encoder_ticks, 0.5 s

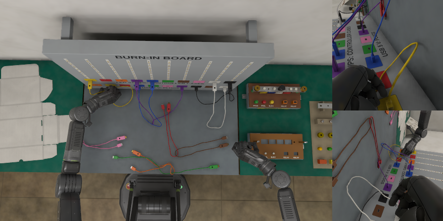R joints -35 71 18 102 132 -37 -142, 410 -422 163, 81 0 -59, 0 100 0, 17, tips 17 25 107, 17 69 108, 7 44 75, -10 40 66, -21 40 59. L joints 38 21 -22 56 80 -45 -130, 666 208 80, 82 -1 -57, 3 100 2, 12, tips 17 -28 107, 18 -66 108, 6 -43 74, -10 -40 66, -22 -40 58. Torso joints 383. Base. Camera 402 -62 1275, 13 -1 -99, 1 -100 1
1653,2856,2253,3207,3553,1623,429,17,17,25,107,17,69,108,7,44,75,-10,40,66,-21,40,59,2482,2284,1801,2681,2963,1531,567,12,17,-28,107,18,-66,108,6,-43,74,-10,-40,66,-22,-40,58,383,0,0,2048

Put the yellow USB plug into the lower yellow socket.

1653,2856,2253,3206,3553,1623,429,17,17,25,106,18,70,107,7,44,75,-10,40,66,-21,40,59,2445,2298,1801,2733,2943,1549,623,12,17,-28,107,18,-66,108,6,-43,74,-10,-40,66,-21,-39,60,383,0,0,2048
